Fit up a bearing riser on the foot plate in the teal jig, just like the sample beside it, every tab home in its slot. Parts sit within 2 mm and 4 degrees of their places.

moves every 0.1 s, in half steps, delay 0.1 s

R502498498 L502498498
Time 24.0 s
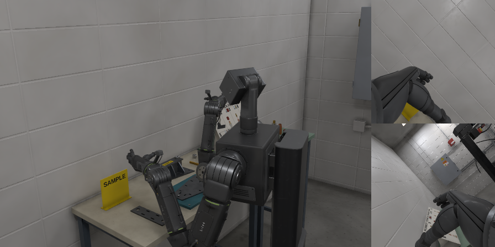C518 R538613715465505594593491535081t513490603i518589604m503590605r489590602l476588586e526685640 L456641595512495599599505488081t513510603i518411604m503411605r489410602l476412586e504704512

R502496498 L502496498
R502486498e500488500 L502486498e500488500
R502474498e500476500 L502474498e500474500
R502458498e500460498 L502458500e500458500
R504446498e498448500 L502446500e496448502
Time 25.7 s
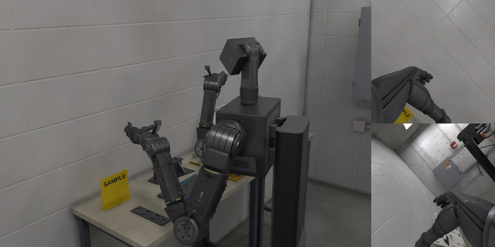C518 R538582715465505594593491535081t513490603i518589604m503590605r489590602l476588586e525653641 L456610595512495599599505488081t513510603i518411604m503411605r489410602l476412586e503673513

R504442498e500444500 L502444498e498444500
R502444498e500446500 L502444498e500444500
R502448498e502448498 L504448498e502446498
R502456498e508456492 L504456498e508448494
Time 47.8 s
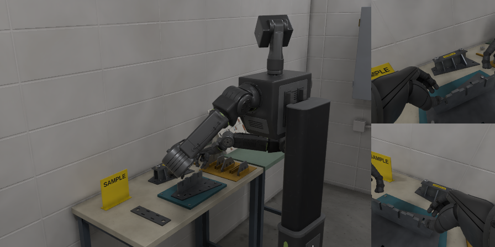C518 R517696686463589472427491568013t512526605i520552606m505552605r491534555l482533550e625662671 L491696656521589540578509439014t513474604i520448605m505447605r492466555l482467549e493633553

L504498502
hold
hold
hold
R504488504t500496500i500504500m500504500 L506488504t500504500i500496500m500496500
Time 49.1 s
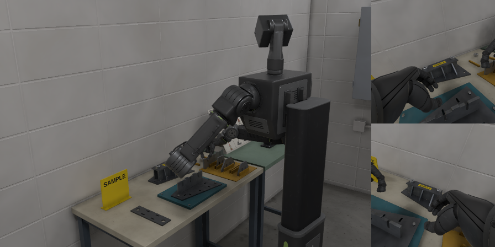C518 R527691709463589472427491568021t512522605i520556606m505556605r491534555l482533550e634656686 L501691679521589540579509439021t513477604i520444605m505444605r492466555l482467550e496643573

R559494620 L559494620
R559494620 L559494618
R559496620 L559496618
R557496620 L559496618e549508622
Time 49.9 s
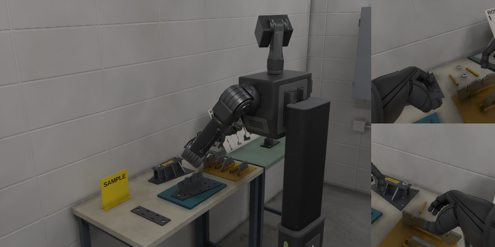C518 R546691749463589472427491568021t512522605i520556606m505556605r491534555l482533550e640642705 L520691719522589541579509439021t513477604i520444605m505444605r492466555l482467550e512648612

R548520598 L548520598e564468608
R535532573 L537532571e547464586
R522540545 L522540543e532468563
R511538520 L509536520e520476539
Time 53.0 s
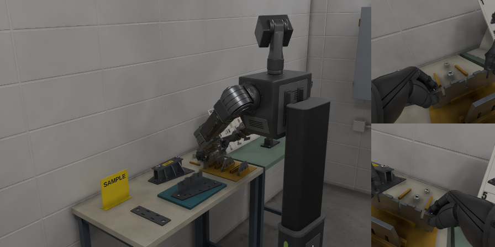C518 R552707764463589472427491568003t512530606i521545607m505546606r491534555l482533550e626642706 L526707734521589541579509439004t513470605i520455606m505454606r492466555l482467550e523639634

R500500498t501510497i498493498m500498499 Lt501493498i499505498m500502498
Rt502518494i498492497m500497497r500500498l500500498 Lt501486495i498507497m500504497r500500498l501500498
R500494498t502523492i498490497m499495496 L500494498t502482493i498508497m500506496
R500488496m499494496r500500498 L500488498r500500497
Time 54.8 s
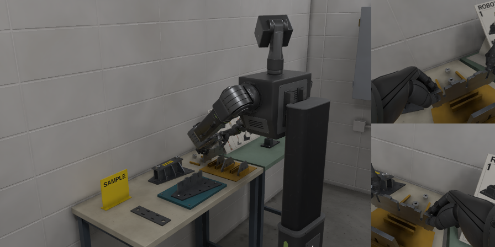C518 R552698764463589472427491568001t512531605i522543606m505545604r492535548l482535543e633640707 L526698734521589541579509439001t512470604i519456606m505455605r492466548l482465543e516637631

R495468480 L493468480e470490489
R488456460 L486458460500500498500e449490472
R480452437498500498500 L478452437498500498500e430492451
R471450413 L469452413e419494429
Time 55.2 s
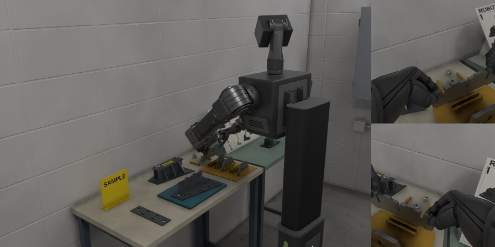C518 R551693761463589472428491568001t512531605i522543606m505545604r492535547l482535542e638639707 L525693731521589541579509439001t512470604i519456606m505455605r492465547l482465543e509636627

R464452395498500498500 L462454395498500498500e415494415
R462454385498498498500 L460456385498502496500e416490405
R460458383 L459460381e422486401
R459460381496498498500 L457462382496502496500e430480399
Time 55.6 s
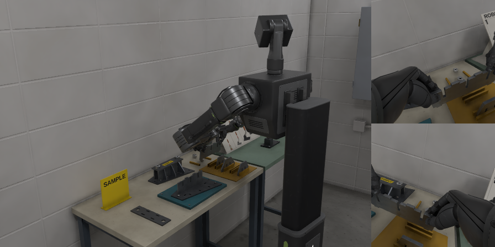C518 R546686745465589472428493569001t512531605i522543606m505545604r492535547l482535542e644641705 L520686715522589540579508439001t512470604i519456606m505455605r492465547l482465543e496635612

R459464381496500498500 L457466382496500496500e436476396
R459466379496500498500 L457468380496500496500e444470394
R459470379496500496500m500495498r500501500 L457472380496500496500e450466392
R457474380 L457476378496500496500e456462388
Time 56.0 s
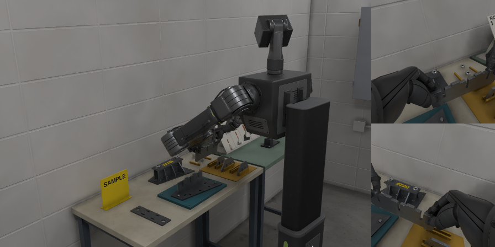C518 R539681726466589470428496569001t512531605i522543606m505545604r492535547l482535542e643645700 L513681696524589539579505439001t512470604i519456606m505455605r492465547l482465543e486631595

R457480380 L457482378496500496500e464458387
R457486380498500498500 L457490378496500494500e472456385
R459496381496500496500 L459500379e480452385
R459510381 L459510379496502496500
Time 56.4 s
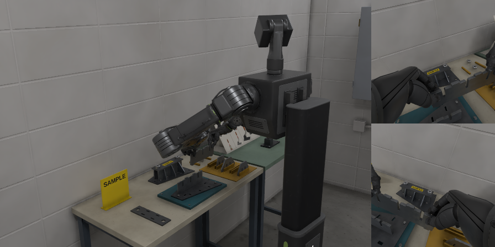C518 R532678707467589469428498569001t512531605i522543606m505545605r492536547l482535542e637651693 L506678677526589537579503439001t512470604i519456606m505455605r492465547l482465543e481625576

R462526385496498498500e458534450 L462528383496502496500
R464544393498498498500 L464546391
R473564411498498498500 L471566409498500496500
R480580435 L477582433
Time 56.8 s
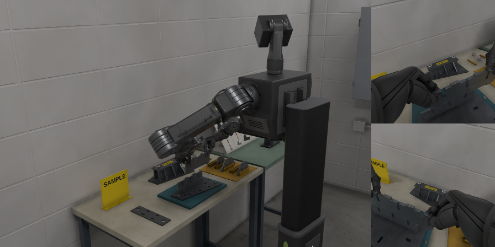C518 R525684688469589467427500569001t512531605i522543606m505545605r492536547l482535542e630657684 L499683658528589536579500438001t512469604i519456606m505455605r492465547l482465543e481619560

R490584456 L486584456498500498500
R497576478498500500500 L495576476
R502558490 L500556488
R504538498 L502538494498500500500
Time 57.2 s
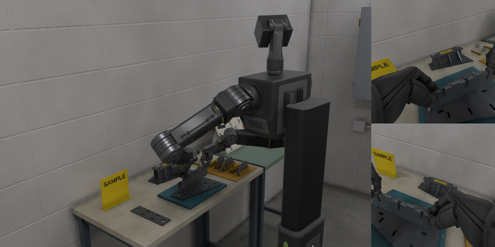C518 R523697681470589466427502569001t512531605i522543606m505545605r492536547l482535542e629660678 L496697651529589535579499438001t512469604i519456606m505455605r492465547l482465543e484623558

R504522500500500500500 L504522496t504482493i499508497m499506497r499499500
R504510500 L502510498
hold
hold
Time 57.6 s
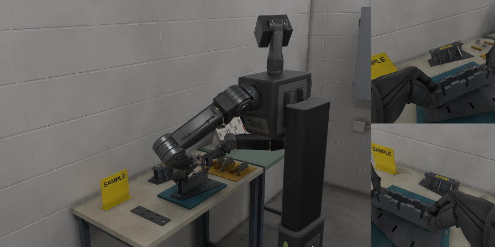C518 R523701681470589466427502569001t512531605i522543606m505545605r492536547l482535542e629660677 L496701651529589535579498438001t513470604i520456606m504455605r491464547l482465543e485624558

Rt502522492i496490496
hold
hold
R502502502500498500500 L504502500
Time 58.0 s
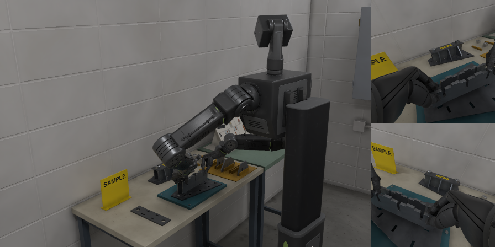C518 R523701681470589466427502569001t512530606i522543606m505545605r492536547l482535542e629660677 L496701651529589535579498438001t513470604i520456606m504455605r491464547l482465543e485624558

R502506502 L504508500500498500500
R502510502 L504510500e500506508
R504508502500498502500 L504508500e500504508
R504506500 L502506500e498502508
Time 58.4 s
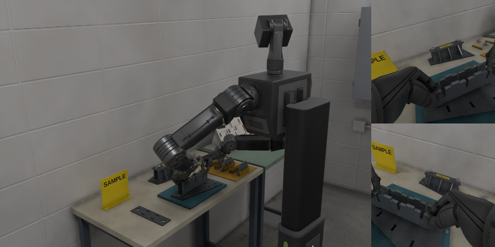C518 R523703681470589466427502568001t512530606i522543606m505545605r492536547l482535542e629660677 L496703651529589535579498439001t513470604i520456606m504455605r491464547l482465543e485625559

R504506500 L504504500
R504506500 L502504498
R504506500 L502506498
R504506500 L502506498
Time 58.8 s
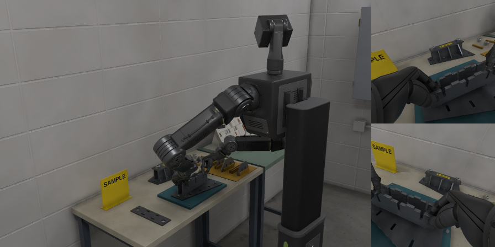C518 R523704681470589466427502568001t512530606i522543606m505545605r492536547l482535542e629660677 L496704651529589535579498439001t513470604i520456606m504455605r491464547l482465543e485626559

R502506500 L502506500
hold
hold
hold
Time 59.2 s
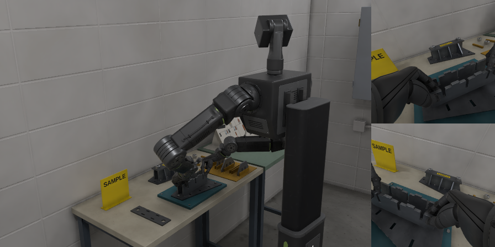C518 R523705681470589466427502568001t512530606i522543606m505545605r492536547l482535542e629660677 L496705651529589535579498439001t513470604i520456606m504455605r491464547l482465543e486626560

R504500500t501512496i498495498m500498499 Lt501491497i499504499m500503499
R504498500t501500500i500501500m500499500 Lt500501500i500501500m500501500
Rt500499500m500501500 L502496500i500499500m500499500
R504496500t500499500i500502501m500502500 Lt500501500i500498500m500498500
R502494500t500499500i500503501m500503500 L504492500t500501500i500494501m500497500
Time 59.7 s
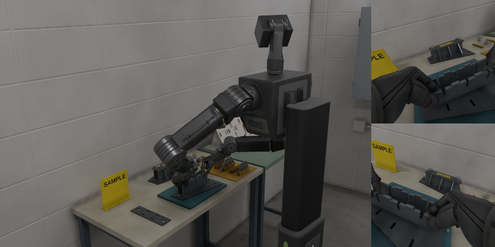C518 R523705681470589466427502568004t513528606i521543606m505545605r492536547l482535542e629660677 L496705651529589535579498439004t512472605i520457606m504455605r491464547l482465543e486626560

R502490500t500498499i500504501m500504500 L504490500t500501499i500494500m500496500
R502478500t500495498i499512499m500508500r500498502l500499503 L504480500t501504499i501489499m500495500r500500501l500502502
R502468500t500497499i499509500r500498503 L502468500t501502500i500490500r500502505l500501502
R502454500t500499499i499508499r500498505l500498505 L502454500t501500500i501492499m501497500r500501504l501502505
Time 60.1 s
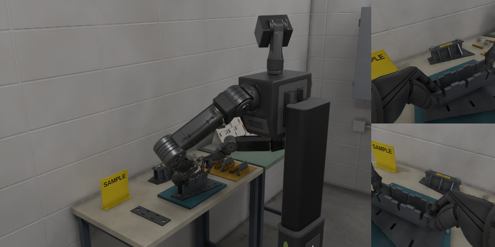C518 R523703681470589466427502568013t513525605i521549607m505551605r492535548l482535544e629660677 L497703651529589535579498439012t513475604i520451607m504450605r491464548l482466544e485625559

R502448500t500502500i500501499l500499502 L502448500t500499500i500498499l500501503
R502454498i500499499m500499500 L502454500r500500502
R502464498r500500502l500500501e498496512 L504466500l500500501
Re498496510 L502478500i500501500r500500502l501500501
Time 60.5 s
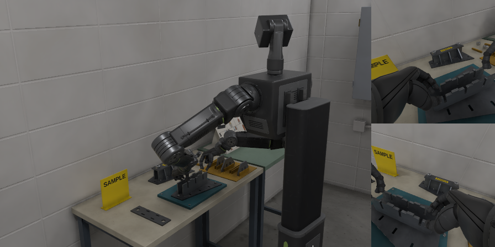C518 R523696681470589466427502568015t512526605i520553605m505554605r492534552l482533547e629659679 L496696651529589535579498439014t513474604i520447605m505448605r491466552l481467547e483621557

Rr500500502 Ll501500501
Rr500500502l501500503 Lr500500502l500500501
R504498500 Ll500500501
Ll500500501
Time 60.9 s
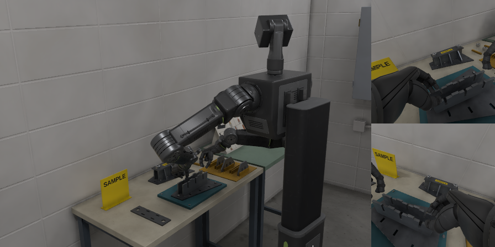C518 R523694681470589466427502568014t513526605i520553605m505553605r492534555l482533549e629659679 L496694651529589535579498439014t513474604i520448605m505448605r491466554l482467548e483620557

Lr500500501
Ll501500501
Lr500501501
R504500504 L504500502
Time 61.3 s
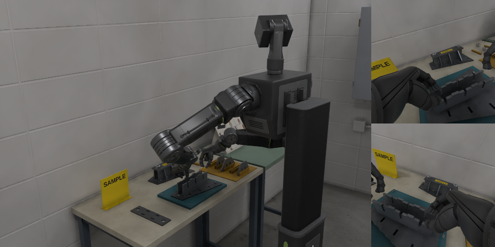C518 R523694681470589466427502568014t512526605i520553605m505553605r492534555l482533550e629659679 L496694651529589535579498439014t513474604i520448605m505448605r491466555l482467549e483620557

L506500502
hold
hold
hold
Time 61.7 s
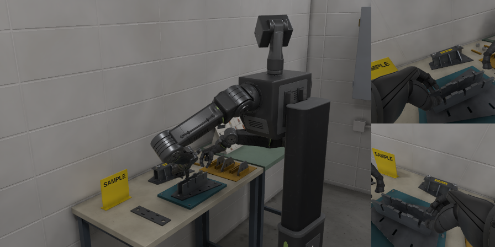C518 R523694682470589466427502568014t512526605i520553605m505553605r492534555l482533550e629659680 L497694651529589535579498439014t513474604i520448605m505448605r491467556l482467550e483621557

L502498500
B500503505
B500510516
B499519529
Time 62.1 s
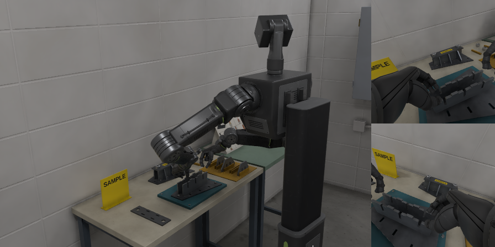C518 R522694681470589465426502567014t512526605i520553605m505553605r492534555l482533550e627659679 L496694650528589535580498440014t513474604i520448605m505448605r491467556l482467550e483621554

B498528543
B497536555
B496542564
B496546570
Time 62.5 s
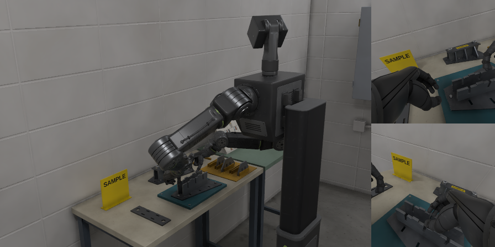C518 R503694660475589461417502556014t512526605i520553605m505553605r492534555l482533550e605659672 L481694626523589538587498451014t513474604i520448605m505448605r491467556l482467550e482621525

B495547574
L504498500500500502500 B495547574
B496546571
B496543566
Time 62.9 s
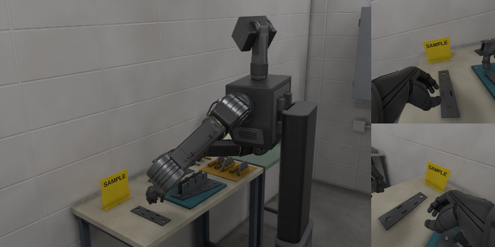C518 R480694621485589457407502537014t512526605i520553605m505553605r492534555l482533550e577659656 L466694584514589543596499471014t513474604i520448605m505448605r491467556l482467550e489621487

B497537558
B498530547
B498522534
R504500508 L504498508 B499513520
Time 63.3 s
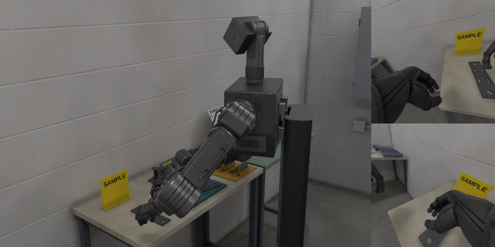C518 R468694590492589455402502521014t512526605i520553605m505553605r492534555l482533550e560659642 L461694551507589545599499487014t513474604i520448605m505448605r491467556l482467550e498621462

hold
R502500506500500500500
hold
hold
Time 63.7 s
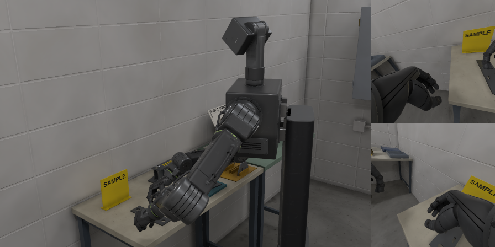C518 R467694587493589455402502519014t512526605i520553605m505553605r492534555l482533550e559659641 L461694548506589544599499489014t513474604i520448605m505448605r491467556l482467550e499621460

hold
hold
hold
hold
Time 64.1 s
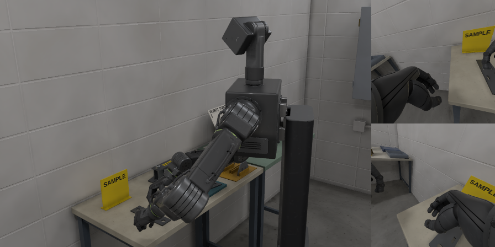C518 R467694586493589455402502519014t512526605i520553605m505553605r492534555l482533550e559659641 L461694547506589545599499489014t513474604i520448605m505448605r491467556l482467550e499621460

hold
hold
hold
R508498510t500496500i500503500m500503501 L504490502
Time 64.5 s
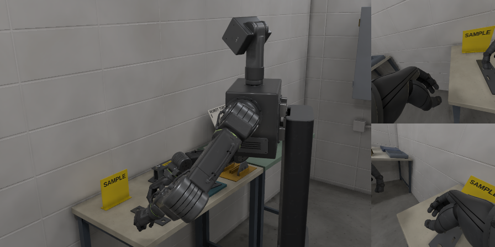C518 R467694587493589455402502519014t512526605i520553605m505553605r492534555l482533550e559659641 L461694548506589545599499489014t513474604i520448605m505448605r491467556l482467550e499621460

R517498525502502500500 L508480506
R530498551t500497500m500503500 L513462514
R543496574504504498500 L519446519
R554496596506506498500 L521432523
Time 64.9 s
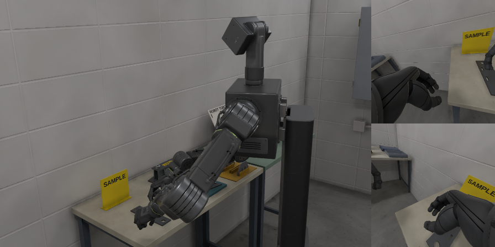C518 R470694592492590456402502520020t512523605i520555605m505556605r492534555l482533550e563658646 L462690548506589545599499490014t513474604i520448605m505448605r491467556l482467550e499620459

R562496612508508498500 L523428525
R567496620508510498500 L519438521
R567496622508510498500 L517450517
R567496622510510498500e571440579 L510466512
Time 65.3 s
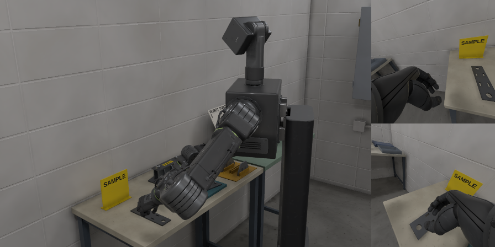C518 R479694610491591460403502525021t512523605i520556605m505556605r492534555l482533550e575652658 L465680552505589544599499490014t513474604i520448605m505448605r491467556l482467550e498617459

R567496622510512496500 L508478508
R567494624512512496500
R569494623512512496500
R569494621512512496500 L502496500
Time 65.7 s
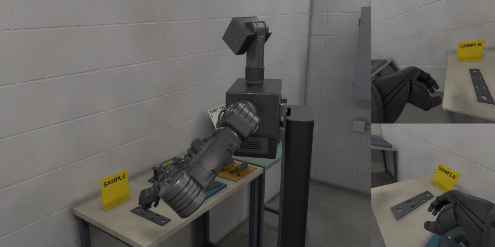C518 R490693630491594466405502531021t512523605i520556605m505556605r492534555l482533550e587640670 L466676553506589544599499489014t513474604i520448605m505448605r491467556l482467550e497617459

R569496621512514496500
R567496622514514495500
R567496622514514495500
R567496622514514495500
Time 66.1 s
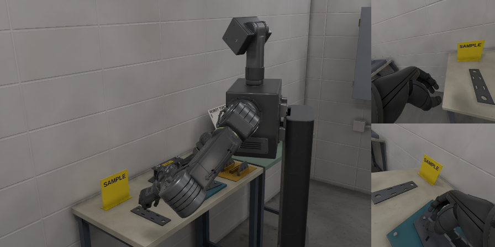C518 R501693651491596473408502539021t512523605i520556605m505556605r492534555l482533550e596625678 L466676553506589544599499489014t513474604i520448605m505448605r491467556l482467550e497617459

R569496621514514495500e527396539
R569496621514514495500
R567496622514514495500
R567496620514514495500
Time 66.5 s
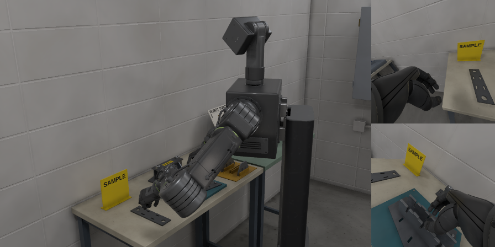C518 R512692671491598481411501546021t512523605i520556605m505556605r492534555l482533550e600608684 L466676553506589544599499489014t513474604i520448605m505448605r491467556l482467550e497617459

R567496620514514495500e532452499
R567496622514514495500e542476486
R569496623514514495500e547492478
R571496625514514495500e545498476
